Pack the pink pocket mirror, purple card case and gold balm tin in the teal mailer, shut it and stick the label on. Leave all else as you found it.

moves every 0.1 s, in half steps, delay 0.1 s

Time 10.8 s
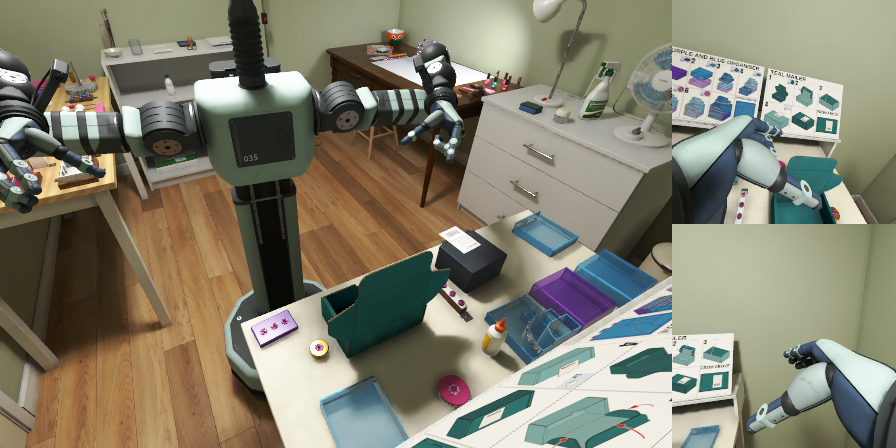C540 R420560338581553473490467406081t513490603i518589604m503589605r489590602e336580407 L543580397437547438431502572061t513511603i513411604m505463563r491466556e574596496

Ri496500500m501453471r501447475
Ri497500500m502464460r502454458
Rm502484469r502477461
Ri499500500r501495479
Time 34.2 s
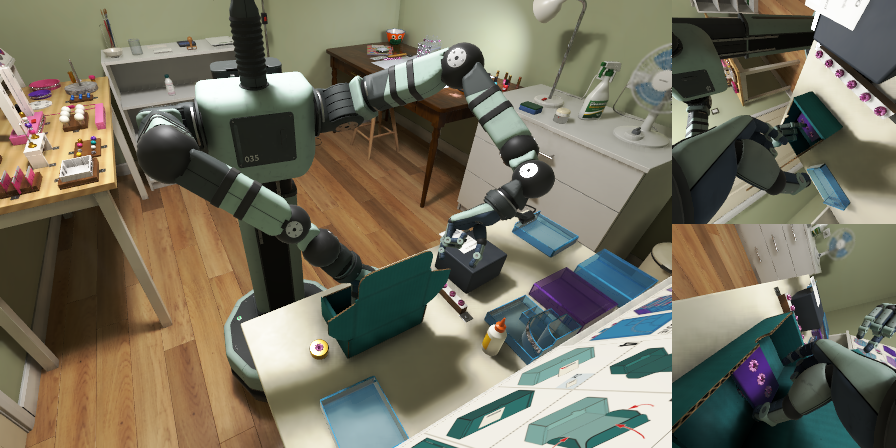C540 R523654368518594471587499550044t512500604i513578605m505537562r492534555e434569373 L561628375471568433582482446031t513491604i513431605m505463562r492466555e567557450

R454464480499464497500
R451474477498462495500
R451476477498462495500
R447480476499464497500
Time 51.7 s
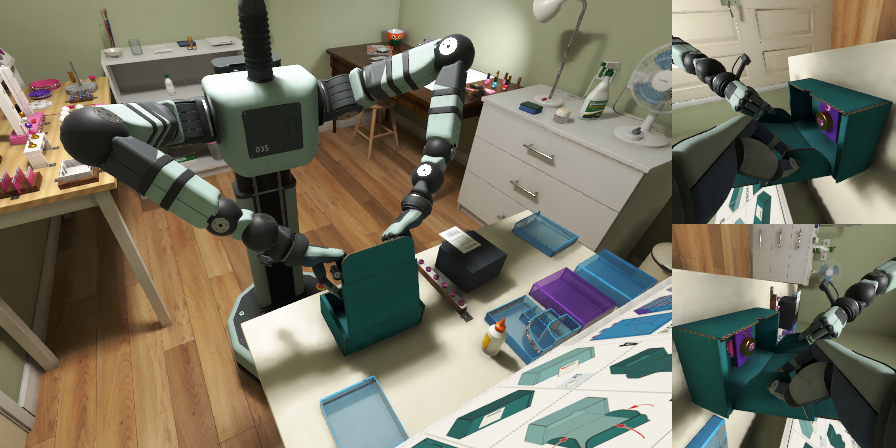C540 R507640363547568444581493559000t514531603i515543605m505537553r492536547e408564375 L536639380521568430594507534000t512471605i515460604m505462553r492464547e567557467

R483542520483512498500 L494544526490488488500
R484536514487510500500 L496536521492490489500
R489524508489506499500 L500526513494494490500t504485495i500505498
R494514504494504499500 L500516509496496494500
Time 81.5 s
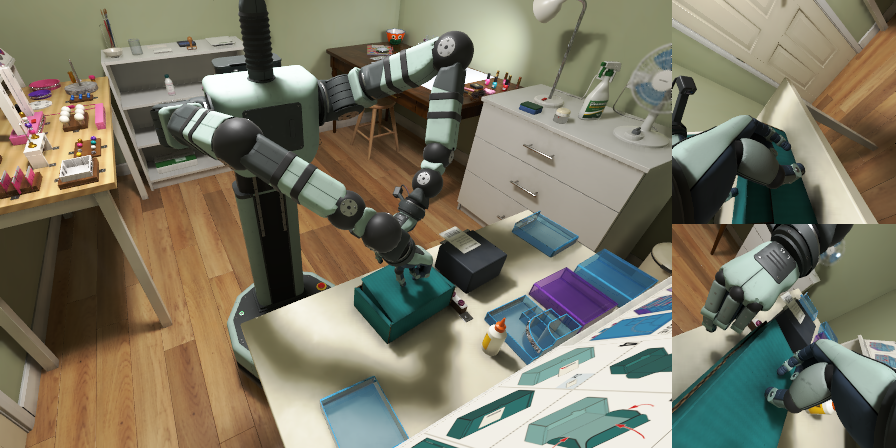C540 R543647379503600496586500552011t512523604i513556605m505536561r492534554e458575392 L531655404493598481576517563013t513479605i513443605m506464562r492467556e565555464

R492516507491500495500t501500500i500499500e493502492 L532494530482474522500
R493518505492500494500t501503500i500498500m500500499 L532496530482474522500
R493520505i501497500m500500498r500500498 L532496530480474521500
R494520504495500497500 L534496531479474523500
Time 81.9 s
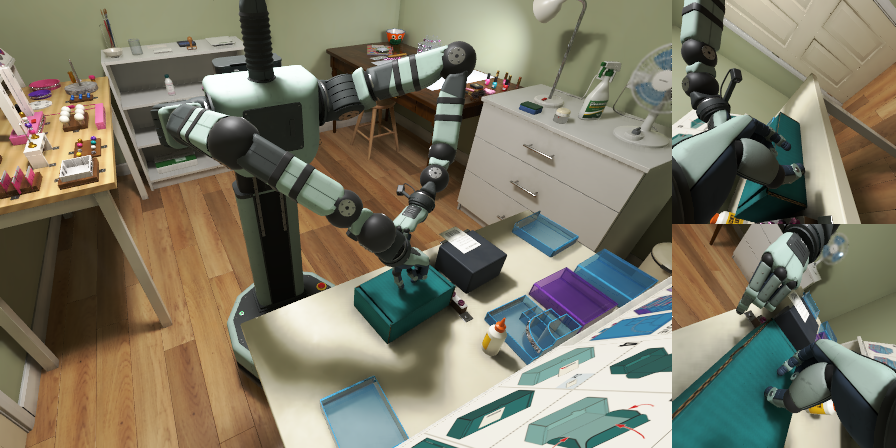C540 R543651380506599490586500551010t512524604i512556605m505536560r492534554e456574391 L538654409483592466558538572013t513479605i513443605m506464562r492467556e573563481

R495516502t501500500i500499500 L535496533481474524500
R495516502t500499500 L536496532482474522500
Ri500501500 L536496532480476521500
Rt500499500m500500501r500500501 L537496530480476521500
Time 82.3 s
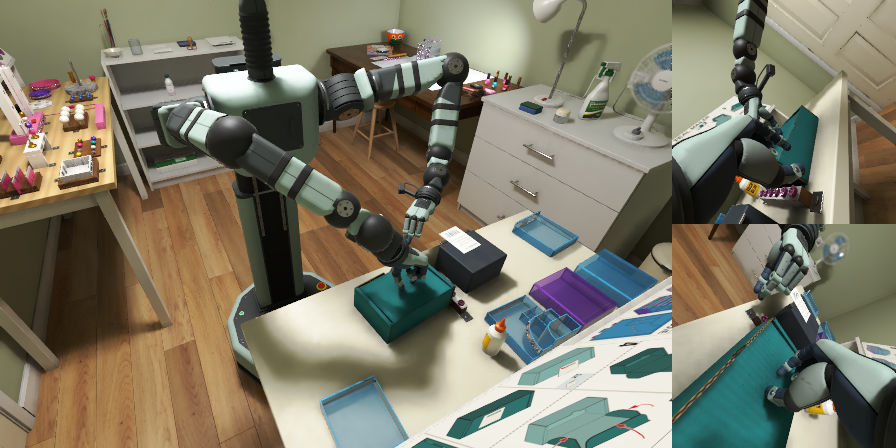C540 R543651380508599488586499551009t512524604i513555604m505536559r492534552e456574390 L546652415476583449536556574013t513479605i513443605m506464562r492467556e576574498

L537496530481474524500
R496516500499500502500t500498501i500501501 L535496529481474524500
Rt500499501m500500501r500500501 L534498531479474523500
Ri500500501 L534496531480474521500
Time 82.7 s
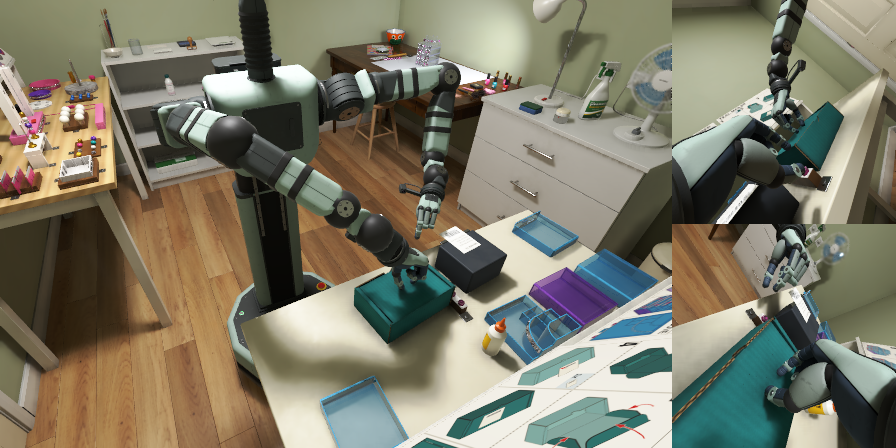C540 R543651380508599488586499551009t513524604i513555604m505536560r492534553e456574390 L553651421474570434512570570013t513479605i513442605m506464562r492467556e576583508

Rt500499500 L535496529480474521500
Ri500501500 L536496527479474523500
L543500531481474524500
Rt500499500 L553502533482474522500
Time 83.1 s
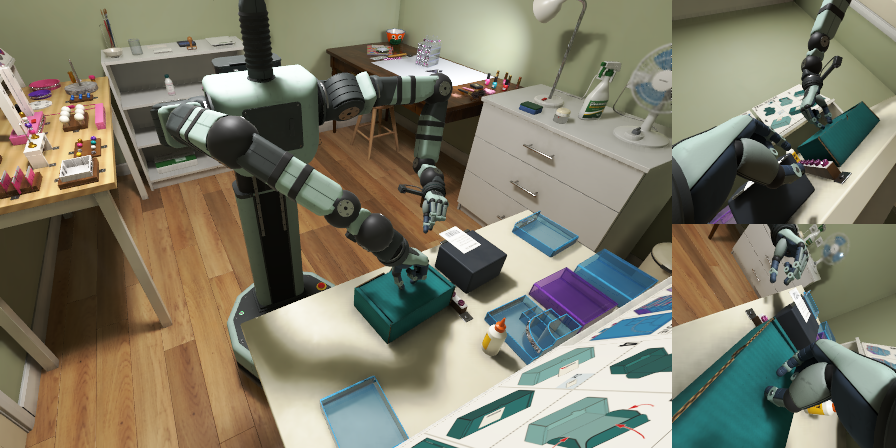C540 R543651380508599488586499551009t513524604i513554604m505536560r492534554e456574391 L563650427478554419484580557013t513479605i513442605m506464562r492467556e573594517

Ri500502501 L551502528485478517500
L546502521487484513500
Ri500501501 L526500511492490507500
Ri500502501
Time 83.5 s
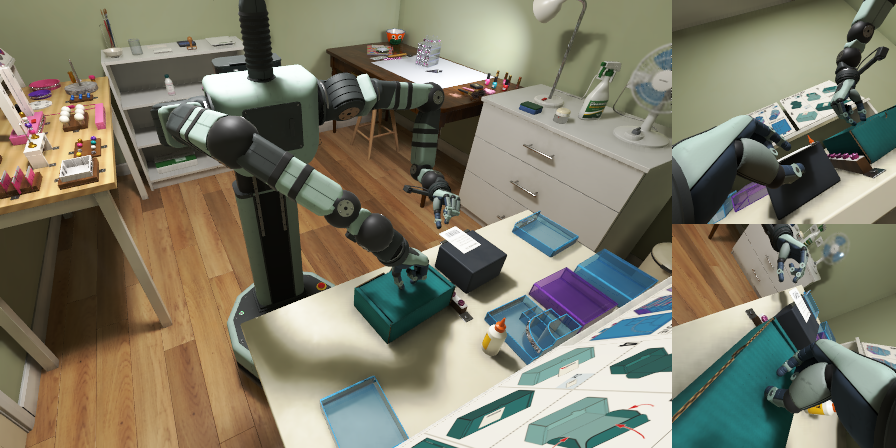C540 R543651380508599488586499551009t513523604i513554604m505536560r492534554e456574391 L572650432483545412470583548013t513479605i513442605m506464562r492467556e570600521

hold
L498500499
R494514499 L499500497
R494500499m500500501r500500501 L502498487
R492484498501498503500 L505496478500502500500
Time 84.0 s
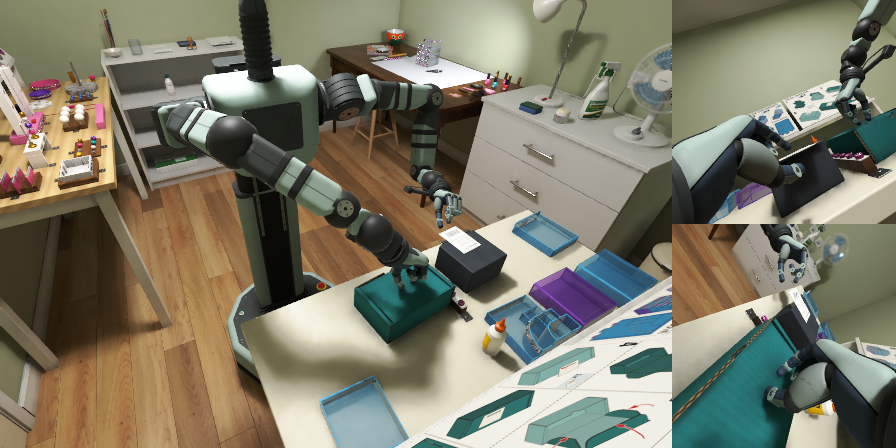C540 R543651380508599488586499552009t513523604i513554604m505536560r492534554e456574390 L572650432484544412469583547013t513479605i513442605m506464562r492467556e570602522

R487468491t500498501i500503501m500500502r500500502 L505496473
R481458479498496499500i500502500 L504496475
R464466461498496499500i500501500 L503496477
R452474444500496500500 L504498479
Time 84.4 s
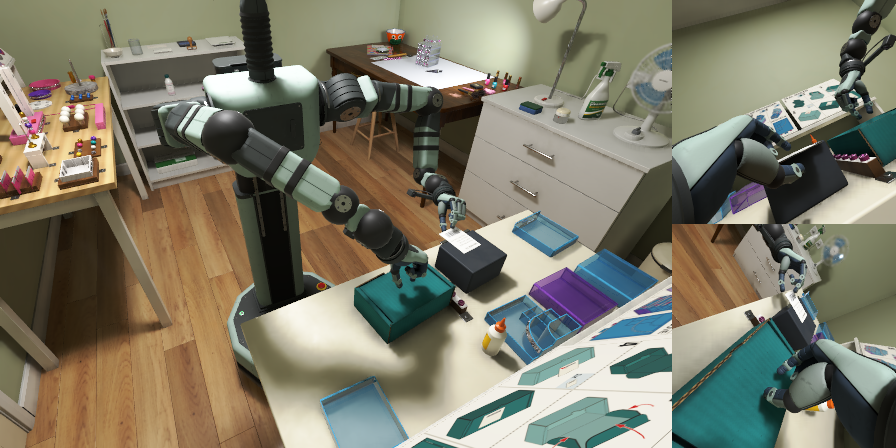C540 R540645377507599488585500553013t512521605i513558605m505536562r492534555e452569389 L574650426483544412470583547013t513479605i513442605m506464562r492467556e569604522

R448480435503496499500 L500498487
R451482437500496500500
R458486450 L497498501
R470488467500498500500
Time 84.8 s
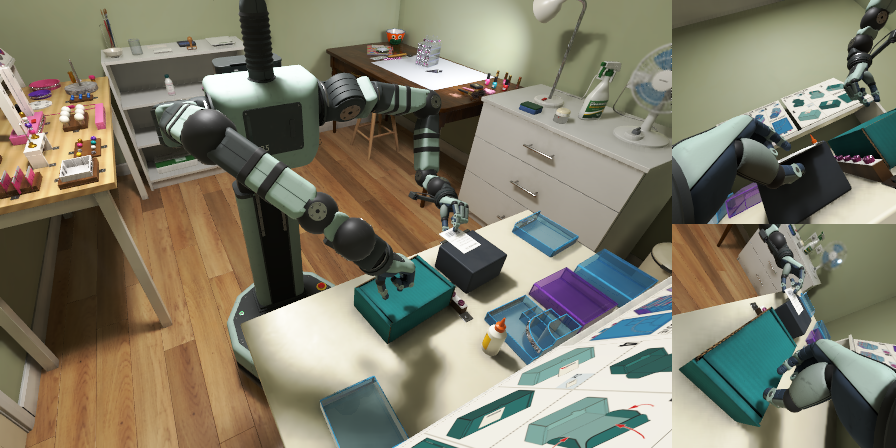C540 R531642365508599488583500555013t512521605i513558605m505536562r492534556e447569385 L574650423483544412470583547013t513479605i513442605m506464562r492467556e569606522

R483492485
hold
hold
R497500501 Lt500498500i500502500
Lt500495500i500505500
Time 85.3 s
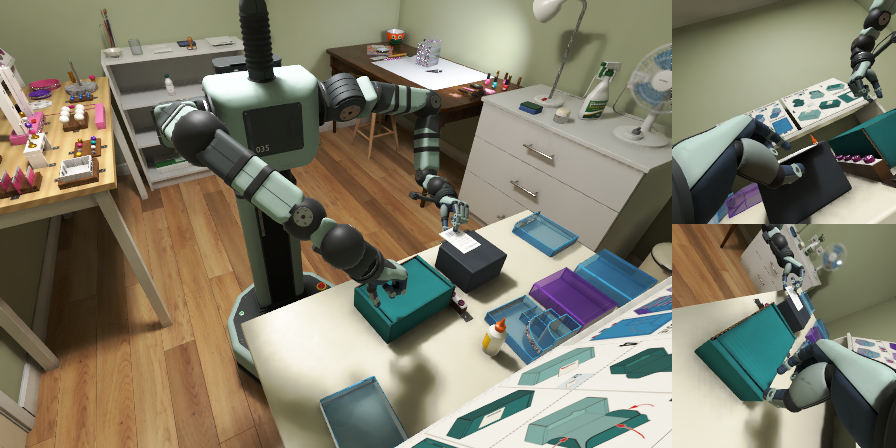C540 R528641360508599488583500556013t512521605i513558605m505536562r492534556e445569384 L575650423483544412470583547013t513479605i513443605m506464562r492467556e569605522

Li500505500
Lt500495500i500506500
Lt500495500i501506500
Li501506500
